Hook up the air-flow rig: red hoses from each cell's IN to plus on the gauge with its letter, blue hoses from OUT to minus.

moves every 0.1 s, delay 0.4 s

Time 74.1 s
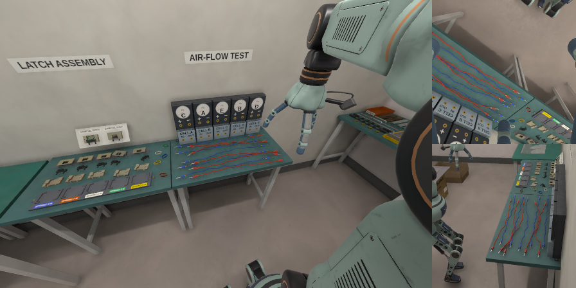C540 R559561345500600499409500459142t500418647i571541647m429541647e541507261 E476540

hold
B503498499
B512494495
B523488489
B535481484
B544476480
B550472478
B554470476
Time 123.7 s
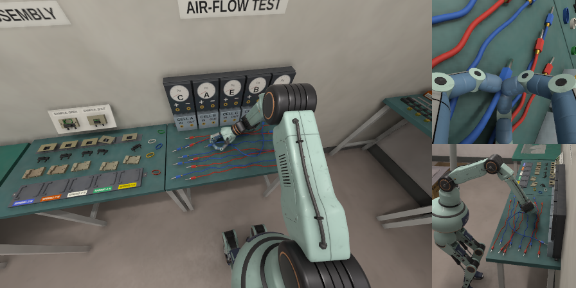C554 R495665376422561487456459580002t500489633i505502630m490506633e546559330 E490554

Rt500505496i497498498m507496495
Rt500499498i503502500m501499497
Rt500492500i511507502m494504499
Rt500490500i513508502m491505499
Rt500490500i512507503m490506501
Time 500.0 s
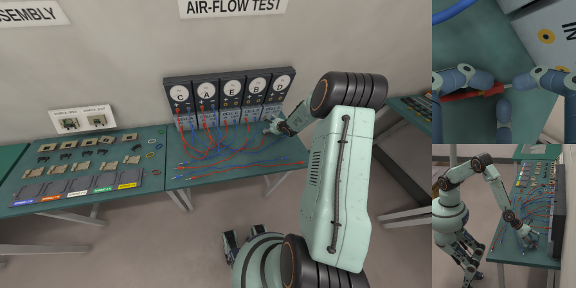C554 R586663411497573569584465541023t500481631i514508630m480511631e570547321 E490554

hold
hold
hold
R500500501501501500500
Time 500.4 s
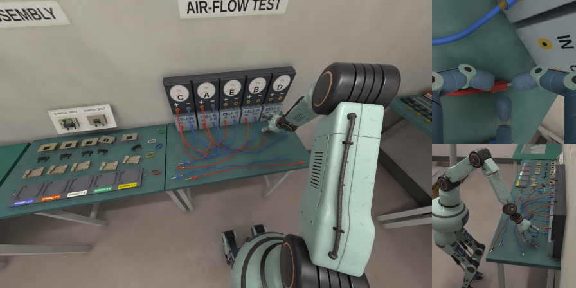C554 R583659407498578562584468544025t500479632i517510632m482511632e567541318 E490554

R500500501501502501500
R500500501502504501500
R500500501503505501500
R499500501503507500500
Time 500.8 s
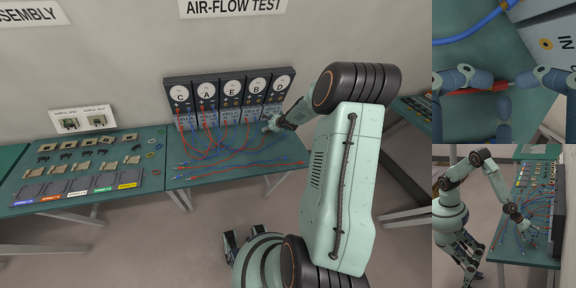C554 R583659407498579562584468544026t500479633i518511632m482511633e567541318 E490554

R499500501503508500500
R499500500502508499500
R500500500502508499500
R499500501502509499500
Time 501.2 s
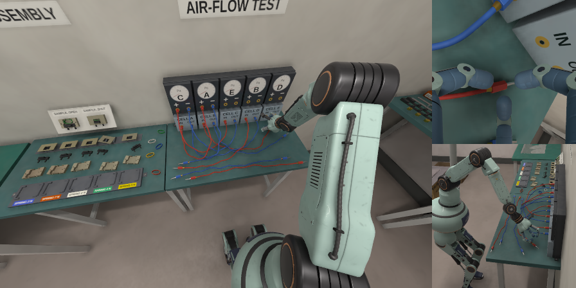C554 R582659408500577564587468537026t500479633i518511632m482511633e566541318 E490554

R500500501501509499500
R500500500501508499500
R500500500500509499500
R500500500500509499500
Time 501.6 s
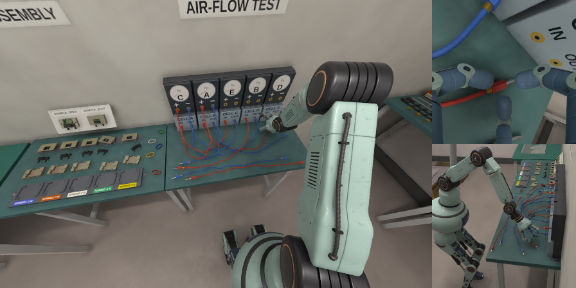C554 R582659408508574566591467526026t500479633i518511632m482511633e563541319 E490554

R499500501499509499500
R499500501499509499500
R500500500499509499500
R500500500498508500500
